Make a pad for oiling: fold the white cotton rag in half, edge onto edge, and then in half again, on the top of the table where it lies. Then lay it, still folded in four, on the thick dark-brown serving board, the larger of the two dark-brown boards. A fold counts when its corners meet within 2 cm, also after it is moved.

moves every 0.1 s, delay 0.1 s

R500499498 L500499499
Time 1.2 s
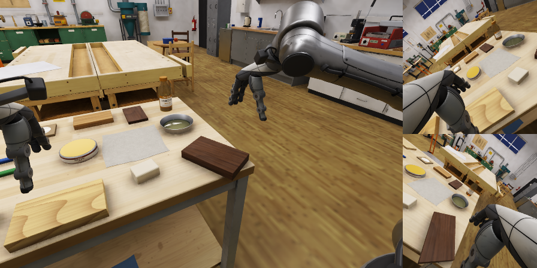C532 R532560383500600500454500589104t509490633i525612635m507613635r489613631e620542326 L425561325500600500546500411104t509510633i525388635m507387635r489387631e365522254

R496499500t501503501i500497501m500496500r500496500 L499500502t501496501i500504501m500504500r500504500
R490501502t501507501i500493501m500493500r500493500 L499501507t501493501i500507501m500507500r500507500
R479504506t502510500i500490500m500490500r500490500 L498504517t502490500i500510500m500510500r500510500
R467506510t502511500i500490499m500489500r500490500 L496506529t502490500i500510500m500511500r500511500
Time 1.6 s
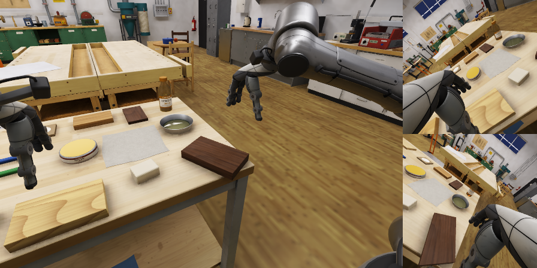C532 R528561385500600500454500589092t510497634i525604636m506606635r489606631e616546332 L424562329500600499546499411092t510503634i525395636m506394635r489394631e366523257

R457508513t502509500i500491499m500489500r500489500 L495508539t502490500i500510500m500511500r500511500
R451509514t501509500i500491500m500489500r500489500 L495509544t502490500i500510500m500511500r500511500
R449509515t502510500i500490500m500489500r500489500 L495509547t502490500i500510500m500511500r500511500
R449508515t502510500i500490500m500489500r500489500 L495509547t502490500i500510500m500511500r500511500
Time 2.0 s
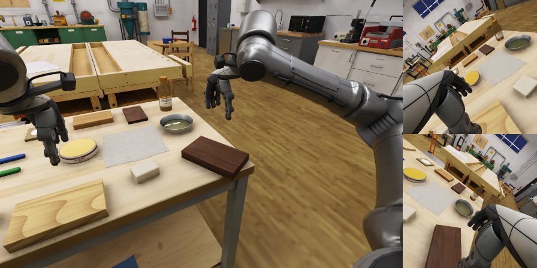C532 R511565390500600499454501589070t511507634i525594635m506594635r489594631e602552343 L423565345500600498546498411069t512492634i525407636m506407635r489406631e370526263

R450509515t502510500i500489500m500489500r500489500 L496510546502501500500t502490500i500510500m500511500r500511500
R451511515t501509500i500495500m500495500r500495500 L496512545t501492500i500504500m500505500r500505500
R453513516501499501500t500503500i500495500m500496500r500496500 L496515543502502500500t500498500i500505500m500504500r500504500
R456516518501498501500t500502500i500497500 L497517542502503500500t500498500
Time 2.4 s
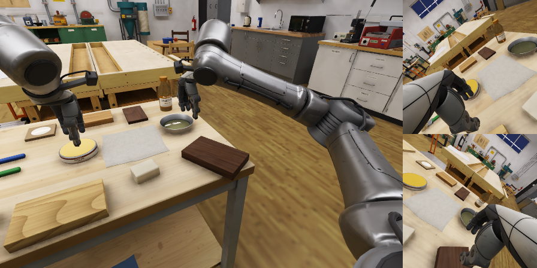C532 R489570397501600499453501589048t513519634i525583635m506583635r489583631e581557354 L421571365500600499545499411047t513481634i525416636m506418635r489417631e377530274

R459518519502497501500t500502500 L498518540502504500500t500494499i500506499m500503499
R462520520502496501500t501513498i500493499m500495499 L498519538502505501500t500499500i500501500m500501500
R465522520501496501500t500501500i500499500m500499500 L498520536502506501500t500499500
R468524521501496501500i500501500m500501500 L499522534502507500500t500502500i500498500
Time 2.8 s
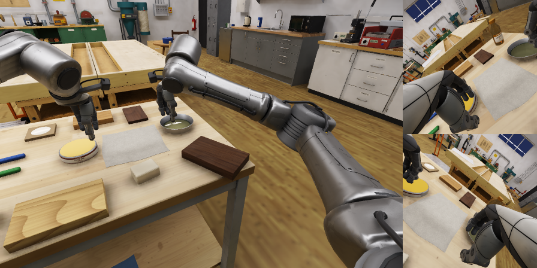C532 R470579407500600499449501586035t515526633i525577635m506578635r489581631e560563358 L420580385500600499538499407042t514478634i525420636m506420635r489419631e388538285

R471524521502495501500 L500523532502507500500t500501500
R474524520502495501500m500501500 L500522530503506500500
R480520516502496501500 L500517523503505500500
R487514511501497501500 L499512514502504500500
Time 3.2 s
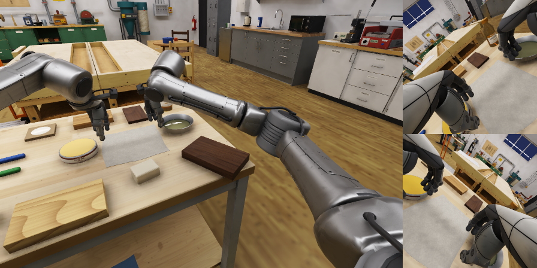C532 R459588415500600500443500582043t514521634i525580635m506581635r489581631e551566358 L420589397500600501530501405043t514479634i525419635m506420635r489419631e394543290

R494507506 L500506507
R499502502
R500500499501500501500
hold
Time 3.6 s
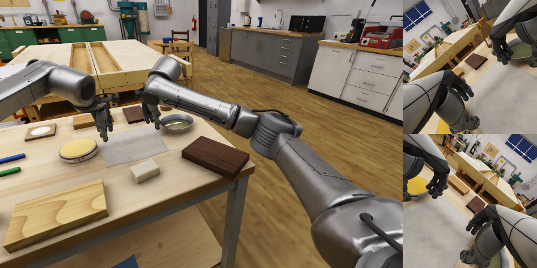C532 R456591418500600501442499581044t514521634i525580635m506581635r489581631e548568358 L420592400500600501527501404044t514479634i525419635m506420635r489419631e397546292

hold
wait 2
R501498498 L500497497
hold
R500498498
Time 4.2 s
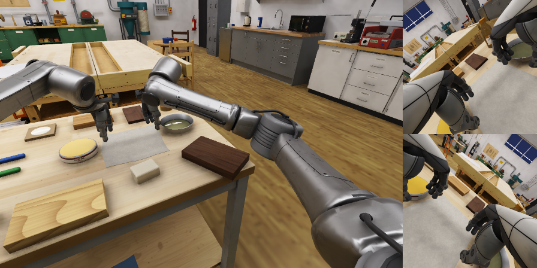C532 R456591417499600501442498581044t514521634i525580635m506581635r489581631e548568358 L420591400500600502528502404044t514479634i525419635m506420635r489419631e397546292

hold
hold
R499502501 L499503501
R498507504 L498508504
R496515509 L496515508
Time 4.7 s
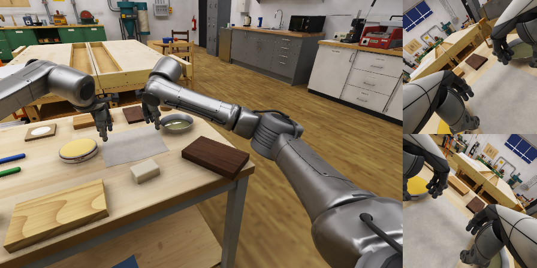C532 R456592418499600501442498581044t514521634i525580635m506581635r489581631e547569358 L420592401500600502527502404044t514479634i525419635m506420635r489419631e398547293

R495521512 L494520511
R495522511e489506499 L495523511
R497521508 L496522508
R498517503 L499517503
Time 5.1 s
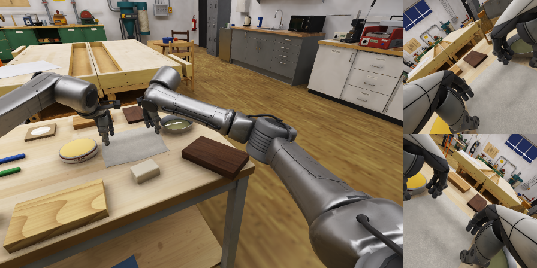C532 R454601423499600501442499581044t514521634i525580635m506581635r489581631e544572357 L418601406500600501527501404044t514479634i525419635m506420635r489419631e403552296

R499514500 L500513500
R500510498 L500511498
R500508498 L499508498
R500504499 L499503498
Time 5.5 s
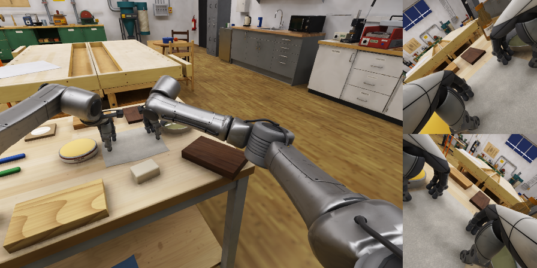C532 R454607424499600501442498581044t514521634i525580635m506581635r489581631e544574357 L418607407500600502527502404044t514479634i525419635m506420635r489419631e404554296

L500500498
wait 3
R500500498 L500500498
R500501498 L500501498
hold
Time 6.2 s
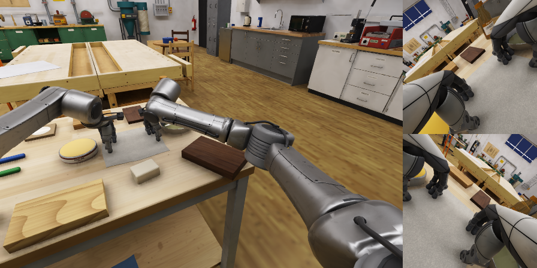C532 R454608424499600502442498581043t514521634i525580635m506581635r489581631e544575357 L418608407500600502527502404044t514479634i525419635m506420635r489419631e404555296

hold
L500502498
L500503498t500500501
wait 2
Rt500503500i500497500m500497500r500496500 L500502499t500498500i500503500m500503500r500504500
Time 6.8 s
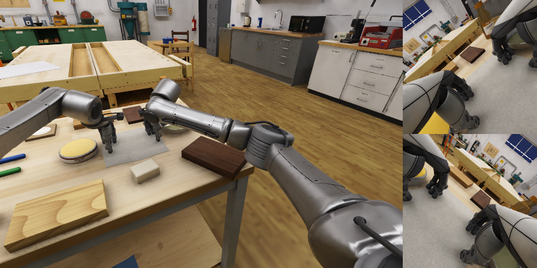C532 R454608424499600501442498581043t514521634i525580635m506581635r489581631e544575357 L418608407500600501527501404043t514478634i525419635m506420635r489419631e404555297

Rt501504500i500496500m500495500r500495500 L500501499t501495500i500505500m500505500r500505500
Ri500496500r500495500 Lm500505500r500505500
Rt501504500i500496500m500495500r500495500 Lt501495500i500505500m500505500r500505500
Rt501504500i500496500m500495500r500495500 Lt501495500i500505500m500505500r500505500
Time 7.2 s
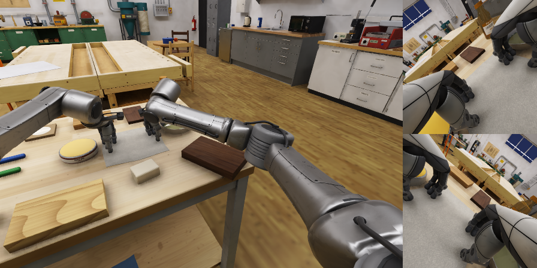C532 R454608424499600501442498581035t514524634i525576635m506575635r489576631e544575357 L418608407500600501527501404034t514475634i525424635m506425635r489425631e404555297

Ri500496500m500495500r500495500 Lt501495500i500505500m500505500r500505500
Rt501504500i500496500m500495500r500495500 Lt501495500i500505500m500505500r500505500
Rt501504500i500496500m500495500r500495500 Lt501494500i500505500m500505500r500505500
Rt501504500i500496500m500495500r500495500 Lt501494500i500505500m500505500r500505500
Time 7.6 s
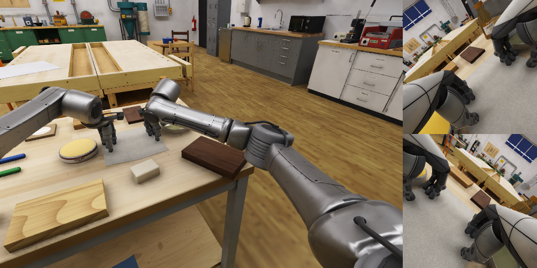C532 R454608424499600501442498581027t515527634i525571635m506569635r489569631e544575357 L418608407500600501527501404024t515472635i525431635m506431635r489431631e404555297

Rt501504500i500496500m500495500r500495500 Lt501494500i500505500m500505500r500505500
Rt501505500i500496500m500495500r500495500 Lt501494500i500505500m500505500r500505500
Rt501505500i500496500m500495500r500495500 Lt501494500i500505500m500505500r500505500
Rt501505500i500496500m500495500r500495500 Lt501493500i500505500m500505500r500505500
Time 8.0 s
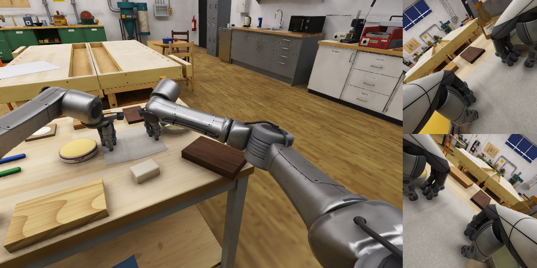C532 R454608424499600501442498581017t515532634i525566635m506563635r489563631e544575357 L418608407500600502527501404012t516466635i525437636m506438635r489437631e404555297

Rt501505500i500496500m500495500r500495500 Lt501493500i500505500m500505500r500505500
Rt501505500i500495500m500495500r500495500 Lt501493500i500505500m500505500r500505500
Rt501505500i500495500m500495500r500494500 Lt501493500i500506500m500505500r500505500
Rt501505500i500495500m500495500r500494500 Lt501493500i500506500m500505500r500505500
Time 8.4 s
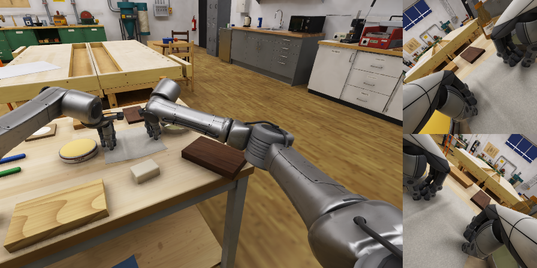C532 R454608424499600501442498581007t516536634i525561635m506557635r489557632e544575357 L418608407500600502527502404001t517460635i525442636m506443636r489443632e404555297

Rt501505500i500495500m500495500r500495500 Lt501492500i500506499m500505500r500505500
Rt501505500i500495500m500496500 Lt501494498i499504499m500501499
R500500500t501505500i500495500 L499501498t502487496i498507498m500504498
R500494499t501506500i500495499 L500495498t502481493i497510496m500505497
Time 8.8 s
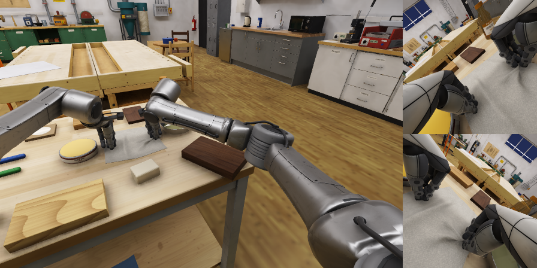C532 R454608424499600501442498581000t517540635i525555636m506553636r489552632e544575357 L418608407500600502527502404000t517456636i525446636m506446635r489448632e404555297

R499487499t501507499m500498499 L500487499t502481493m500506498
R499476499t501508499 L500476499501500501500t502482493
R500467500501500501500t501508499 L499468499502500501500t502482494
R499464502503500502500t501510497i499496499m500495498 L497464501503500501500t502483494i497511496
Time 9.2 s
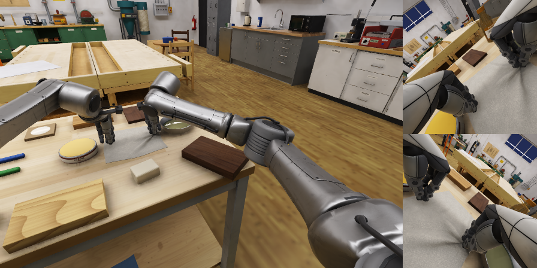C532 R454600424498600502442498581000t517542636i525552635m507554637r489552632e544571357 L418600407499600503528503404000t518454635i525446636m507448636r489448632e404550296

R497464505504500503500t502515495i498493498m499493497 L496464504505500501500t500500499i500500499m499498500r500496500
R495465509506500504500t502519493i497491496m499492496 L494465508507500502500t500501499i500499500m499497500
R495466511507500505500t502519493 L493467510508500502500r500497500
R496474509506500504500t502517493 L494474507507500502500m500499500
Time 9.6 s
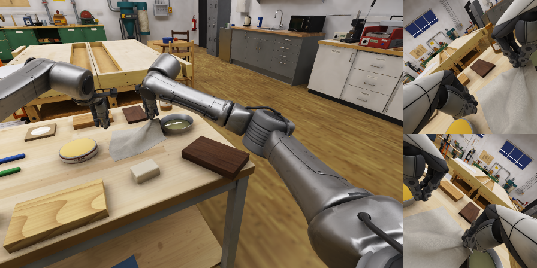C532 R452585429493599510442488581000t517544635i525551635m506550635r489552632e542565358 L415585411497599512527512405000t517457635i525447635m506445636r489445631e404543296

R497482506505500503500t502518494 L496482504505500502500t501495499i500499500
R498491502t502518494e498495500 L498491501503500501500
Rt500503499i500503501m500505500r500504500 L500496499
Lt501496498i501498500
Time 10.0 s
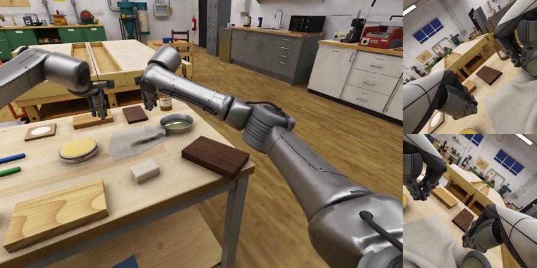C532 R451580431490599514442483580000t517543635i525552635m506551635r489552632e542563358 L414580413495599517527517405000t517457635i525447635m506445636r489445631e404542295

Rm500504500 L500499498t501497498i501498500
Rt501506498i500500499m500501500
Rm500499500 Lt501495499
Rt501505499 Lt501494498i500499499m500501499
Rt501504499i500501500 L501500497i500499500
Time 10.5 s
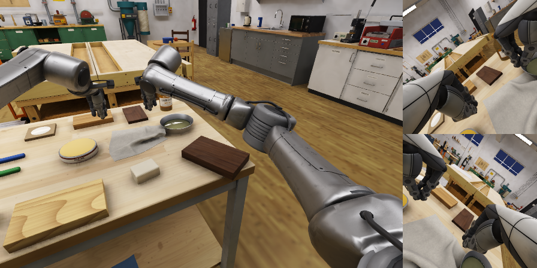C532 R451580431490599514442483580000t517543635i525553635m506554635r489556632e543563358 L414580413495598517527517405000t517457635i525447635m506446635r489445631e404542295

Rt501504499i500502500 Lt501495499i500498500
Rt501503499i501503500m500501500 Lt501494499
Lt501494498
Lt501496498i501498500
Rt501504499 Li501498500
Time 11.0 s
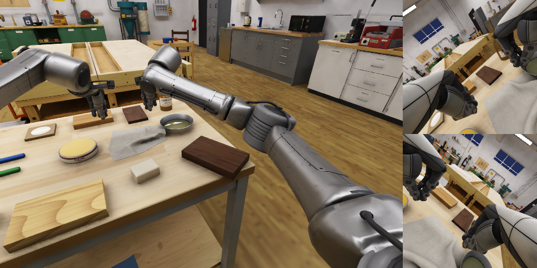C532 R451580431490599514442483580000t517542635i525553635m506555635r489556632e543563358 L414580413495598517527517405000t517457634i525447635m506446635r489445632e404542295

Rm500499500 Lt501495498i501498500
Li500498500
Li500498500
Rt501503499
Li501498500
Li501498500
Li501498500
hold
hold
Lt501496498i501497500
Li501497500
Li501497500
Lt501496499i500497500
Ri501503500 Li500497500
Li501497500
Li501497500
Li501497500
Li501497500
Li501497500
Li501497500
Li501497500
Li501497500
hold
hold
hold
Rt501503499i501504501
hold
Ri501503500
hold
hold
hold
Ri500503500
Ri500503500
hold
Rt501504499i501503500
Ri501503500
Ri501503500
Rt501503499i501503500
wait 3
Ri500503500
Ri500503500 Li501497500
Li501497500
Rt501504499i501502500
hold
Li500497500
Rt501503499i501503500 Li500497500
Li501497500
Li501497500
Li501497500
hold
hold
Li501496500
Li501496500
Li501497500
Li501497500
Li501497500
Li501497500
Li501497500
Li500497500
Li500497500
Li501497500
Li501497500
Li501497500
Li501497500
Li501497500
Li501497500
Li500497500
Li500497500
Li501497500
Li501497500
Li501497500
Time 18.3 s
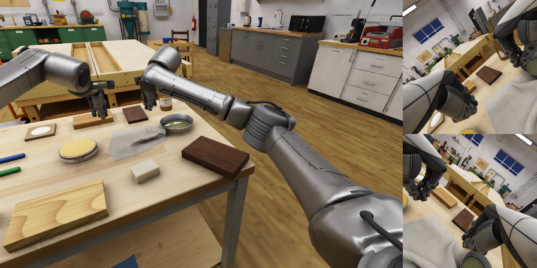C532 R451580431490599514442483580000t517542635i525553635m506554635r489556632e543563358 L414580413495598517527517405000t517457634i525447635m506446635r489445631e404542295

Li501497500
Li501497500
Li501497500
Li501497500
Li500497500
Li500497500
Li501497500
Li501497500
Li501497500
Li501497500
Li501497500
Li501497500
Li500497500
Li500497500
Li501497500
Li501497500
Li501497500
Li501497500
Li501497500
Li501497500
Li500497500
Li500497500
Li501497500
Li501497500
Li501497500
Li501497500
Li501497500
Li501497500
Li501497500
Li500497500
Li500497500
Li501497500
Li501497500
Li501497500
Li501497500
Li501497500
Ri501503500 Li501497500
Ri501503500 Li500497500
Ri501503500 Li501495501
R500501495501499501500 L501501498500501500500t499504500i502488502m500494501r500494501
R501505492501498501500 L502505498499501500500t497516500i502480502m500485501r500487500
R503510487502497501500i500503500 L504511498498502499500t496525500i502474501m500480501r500474501
R504514483503495502500i500503500 L506515498497503499500i501479499m500479500r500480500
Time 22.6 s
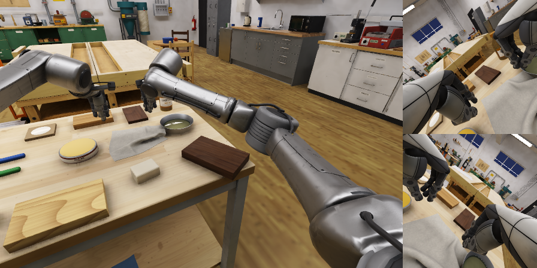C532 R451582429489598515441481579000t517543635i525553635m506554635r489556632e544564358 L415582413496599516526516405014t516465634i527434638m506436635r489436632e404542296

R505517481503494503500i501503500 L506518499497503499500i499488498r500487499
R505517480502494503500t501504498i501503500 L508520499496503499500t499503500
R504518480502494503500i501503500 L508520498496503499500
R504518480502494502500i501503500 L507520498497503499500t500499500
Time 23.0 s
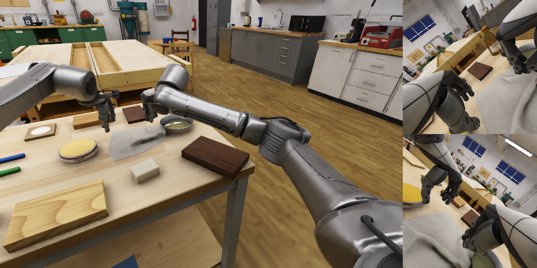C532 R453590421483597518436476572000t517543634i525553635m506554635r489556632e553572357 L418591413498599510521510403046t513481634i526418636m506419635r489419631e407546298

R504518480503494502500t501505499i500503500 L507520498497503499500i499501500
R503518481503495502500i500503500 L507520498496503499500t500499500
R503517485502496502500i501503500 L506518498497502500500
R502516490501497502500i501503500 L504516498498501500500t500499501i499501500
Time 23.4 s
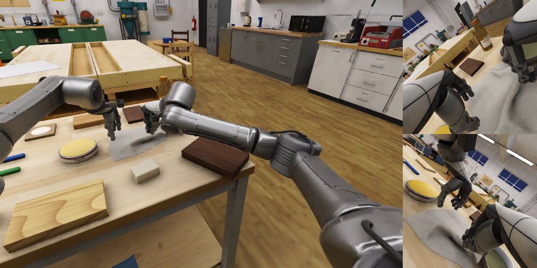C532 R455599413478595521431470565000t517543634i525553635m506554635r489556632e563582354 L422601413499600504517504402045t514480634i525419636m506419635r489418631e413552300

R499514495500498501500t501503499i501503500 L501513498t500499500
R498512499i501503500 L501511497500501500500t500499500
R498512500i501503500 L500510497
R498511500i501503500 L500509497
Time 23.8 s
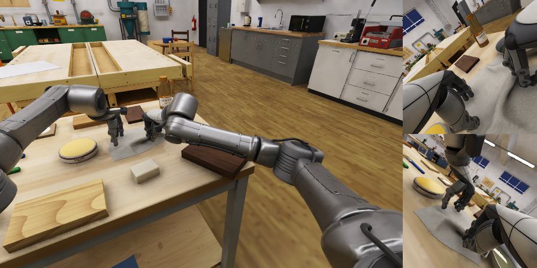C532 R454605413477595521430469564000t517543634i525553635m506554635r489556632e563586353 L422607414499600503516503401044t514479634i524419636m506419635r489418631e415555301

R498509500i501503500 L500507497
R499507500i501503500 L500505497
R499504499t501507497i500497498m500495499r500496500
Rt502513496i498494497m500493498
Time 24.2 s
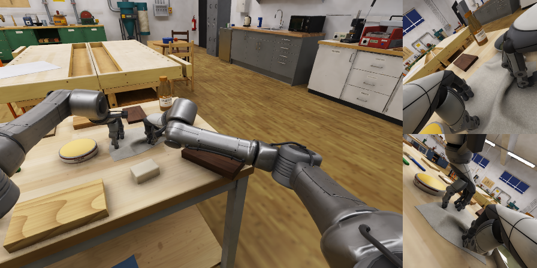C532 R454608413477595521430469564000t517543634i526553635m506553635r489555632e563588353 L422608414499600503516503401043t514478634i524419636m506419635r489418631e415556301

Rt503516495i498492497m500493498
hold
hold
R500501496497502496500t503516495i497493497 L499503496501499500500t500501501
R500502491494504493500 L498503494501498500500
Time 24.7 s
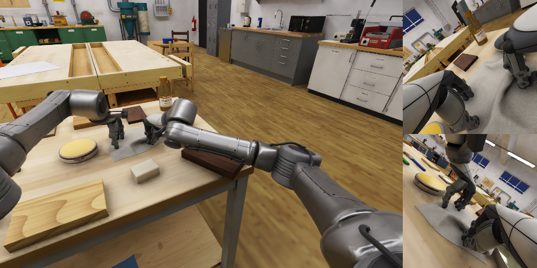C532 R454608413477595521430469564000t518545634i527552635m507551636r489552632e562588353 L422608414499600503516503401043t514478634i524419636m506419635r489418631e416556301

R500502486494506494500i496492497 L496503491500497499500t500502501
R501502483495508495500t502515494i496491496m499495497 L494503489500496499500t499504501
R501502481497509497500t501515494 L494503488500496500500t499506501
R501502480498510498500t501515495e496503499 L494503487500496500500t499507501
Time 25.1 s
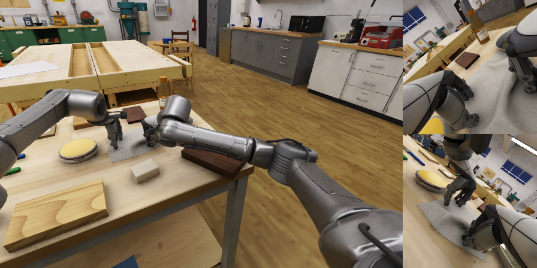C532 R454608408486598515434480572000t518547634i526554636m507552636r489552632e560586354 L421608411500600503520503402039t514475634i524419636m506419635r489418631e410556299

R501501480499510499500t501514495 L494503487500496500500t499508501e486507493
R501501481499509499500t501514495 L494503488500497500500t499509501e487507493
R501502483499508499500t501514494 L495504490500497500500
R501502486499507499500t501514495 L496504492t499508500
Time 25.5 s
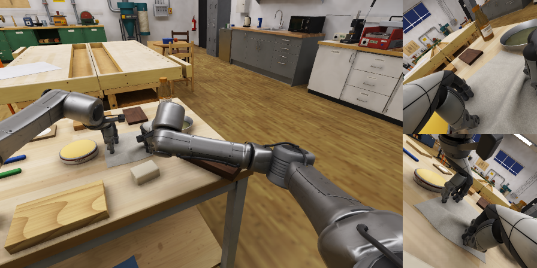C532 R455609401489598515444482581000t518547634i526555636m507552636r489552632e559588353 L419609407500600503525503403042t514477634i524419636m506419635r489418631e403557296

R501502492t501514495 L497504495
R500501496500502500500t501514495 Lt499507500
Rt501514495
Rt501514495
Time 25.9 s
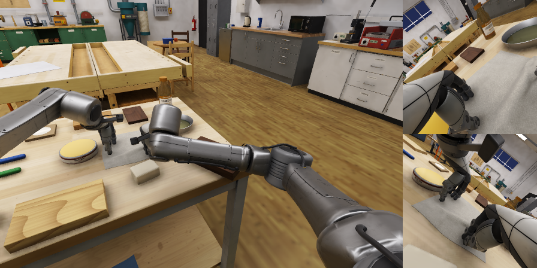C532 R456609397491598515450482585000t518548634i526555636m507552636r489552632e558589353 L418609406500600502527502404044t514480634i524419636m506419635r489418631e402556296

Rt501514495 L500503497500499500500
R501502496500502499500t501514494 L500503497500498500500
R502502494500503499500t501514494 L500503498501498500500
R502501493500504500500t501513495 L500503498501498501500t499504501
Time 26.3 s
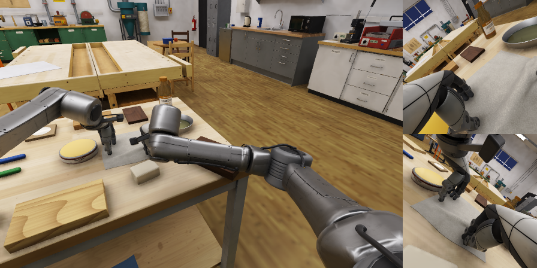C532 R456609397491598515451482585000t518548634i526555636m507552636r489552632e557589353 L418609405500600502528502404045t513481634i524419636m506419635r489418631e402556296

R502501493500504500500t501513495 L500503498500497501500
R502501495500503500500t501513495 L500503498500498500500t499503501
Rt501514495
Rt501514495 Lt500502500
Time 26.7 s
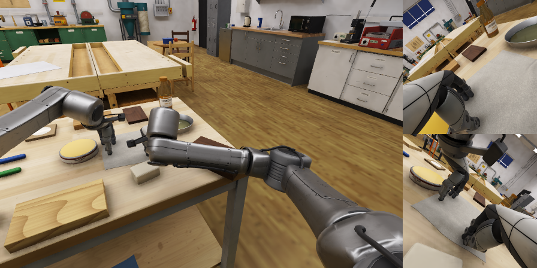C532 R457609395492598516455482588000t518548634i526555636m507552636r489552632e557590352 L418609405499600502531502405045t513481634i524419636m506419635r489418631e402556296

Rt501514495
Rt501513495
R500498499t500504498i498497499m500503499r500507501
R500493499t497486500i500512501m500516500r500518501 L500503499t500501500
R499486501t496476500i501522500m501525500r500527500
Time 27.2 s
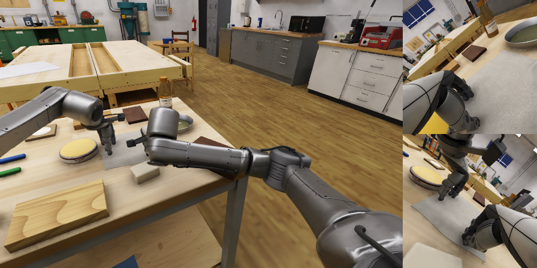C532 R457608394492598516456482588000t518546634i526557636m507557635r489559632e557590353 L418609405500600502531502405046t513481634i524419636m506419635r489418631e402556296

R499482503499500500500t496475501i500523500m500518500
R499485510498499499500t497484500i499516499m500514500r500512499 Lt500499500
R499490518497498498500r500505499
R498495523497497498500 Lt500499500
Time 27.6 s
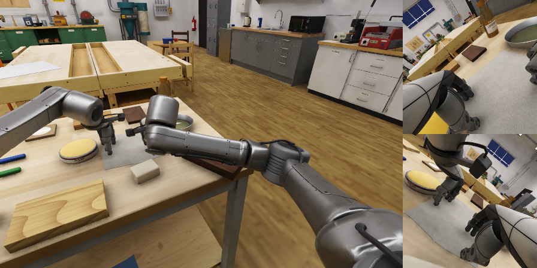C532 R457602398493599514454485588040t514522635i525579636m507578636r489579632e556586354 L418609405500600502531502405045t513481634i524419636m506419635r489418631e402556296

R498498525497497498500
R498499525497497498500 Lt500498500
R498499525497497498500
R498499525497497498500 Lt500497500
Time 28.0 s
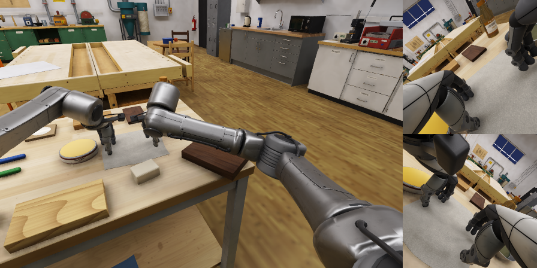C532 R456602409496600508450491586043t514521634i525580636m507580636r489581631e552582356 L418609405500600502531502405045t513481634i524419636m506419635r489418631e402556296

R498499524497497498500
R498502521497498499500
R498505517498498499500e489494501 Lt501496500
R499509510e493497501
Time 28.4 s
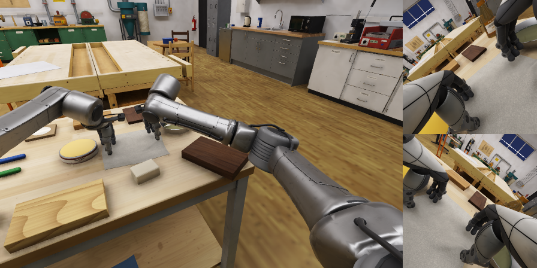C532 R455603419499600502446498584043t514521634i525580636m507580636r489581631e546576357 L418609405500600502531502405045t513481634i524419636m506419635r489418631e402556296

R500510505
R500510501
R500510499 Lt501496500
R500509499500500500500
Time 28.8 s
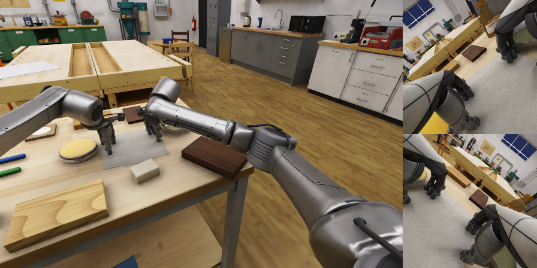C532 R455607421499600502446498584043t514521634i525580636m507580636r489581631e546578357 L418608405500600502531502405044t514480634i524419636m506419635r489418631e402555296

R500507499
Lt501496500
hold
hold
R500503499t501504500i500496500m500496500r500497500 Lt501495500i500505500m500504500r500503500
